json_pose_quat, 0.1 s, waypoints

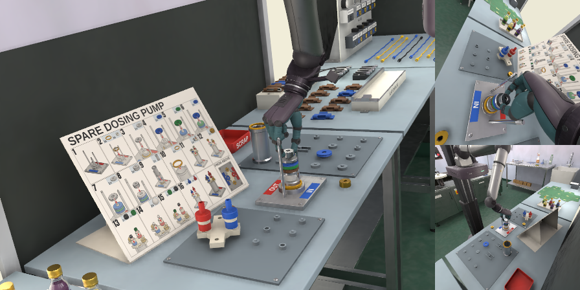R 487 4 916, -2 1 -100, 42 91 0, 12, tips 14 27 124, 15 64 125, 6 45 63, -10 43 56, -22 42 51. Base. Camera -13 1119 1369, 50 -80 -32, -86 -49 -13
{"arm": {"position": [0.487, 0.004, 0.916], "rotation": [0.009, -0.216, -0.976, -0.004], "gripper": 0.012, "thumb": [0.014, 0.027, 0.124], "index": [0.015, 0.064, 0.125], "middle": [0.006, 0.045, 0.063], "ring": [-0.010, 0.043, 0.056], "little": [-0.022, 0.042, 0.051]}, "base": [0.000, 0.000, 0.000]}

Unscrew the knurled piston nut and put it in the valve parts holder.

{"arm": {"position": [0.485, 0.003, 0.920], "rotation": [0.009, -0.219, -0.976, -0.004], "gripper": 0.000, "thumb": [0.016, 0.038, 0.121], "index": [0.017, 0.051, 0.121], "ring": [-0.010, 0.041, 0.057], "little": [-0.021, 0.040, 0.052]}}
